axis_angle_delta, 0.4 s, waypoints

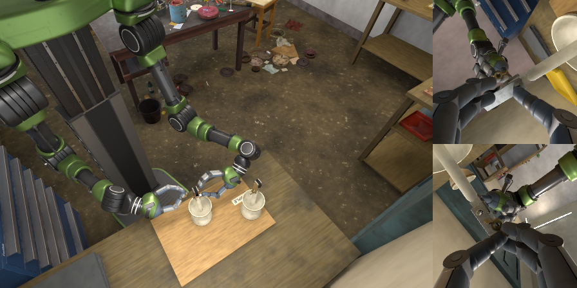R 463 -20 1061, 41 91 1, -83 37 43, 0, tips 0 -5 145, 12 5 146, -12 2 145. L 505 51 1037, -40 -91 -4, 60 -23 -76, 21, tips 0 19 145, 12 -19 147, -12 -19 147. Base. Camera 826 -237 1890, -40 45 -80, 76 65 -1

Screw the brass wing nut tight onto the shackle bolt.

right position: 2.4 -0.5 -1.7; rotation: 0.11 -0.16 0.98 4.8; gripper: 0.0; thumb: 0.0 0.8 -0.4; index: 0.0 -1.2 -0.7; middle: 0.0 -0.5 -0.2
left position: -0.1 -0.1 0.0; rotation: -0.45 0.31 -0.84 0.1; gripper: 2.3; thumb: 0.0 0.3 0.1; index: 0.0 -0.1 0.0; middle: 0.0 0.0 0.0
base: 0.0 0.0 0.0
